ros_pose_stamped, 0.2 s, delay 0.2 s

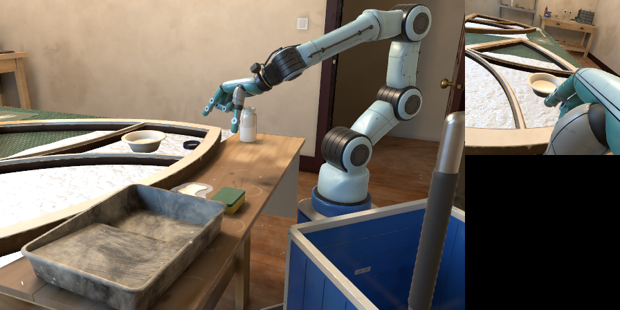R 341 407 955, 0 48 -88, 90 38 21, 80, tips 18 -13 147, 18 119 149, 8 52 88, -12 48 78, -25 47 71. Camera -740 768 1251, 88 -33 -34, -35 -94 0
pose: {position: {x: 0.3406, y: 0.4067, z: 0.9553}, orientation: {x: -0.514, y: -0.821, z: -0.210, w: 0.129}}
gripper: {position: 0.0803}
thumb: {thumb_x: 0.0179, thumb_y: -0.0130, thumb_z: 0.1469}
index: {index_x: 0.0178, index_y: 0.1188, index_z: 0.1494}
middle: {middle_x: 0.0078, middle_y: 0.0516, middle_z: 0.0879}
ring: {ring_x: -0.0118, ring_y: 0.0477, ring_z: 0.0782}
little: {little_x: -0.0252, little_y: 0.0468, little_z: 0.0710}

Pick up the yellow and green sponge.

pose: {position: {x: 0.2388, y: 0.4401, z: 0.9068}, orientation: {x: -0.456, y: -0.881, z: -0.105, w: 0.069}}
thumb: {thumb_x: 0.0181, thumb_y: -0.0124, thumb_z: 0.1462}
index: {index_x: 0.0178, index_y: 0.1232, index_z: 0.1484}
middle: {middle_x: 0.0078, middle_y: 0.0520, middle_z: 0.0874}
ring: {ring_x: -0.0118, ring_y: 0.0477, ring_z: 0.0784}
little: {little_x: -0.0249, little_y: 0.0469, little_z: 0.0710}
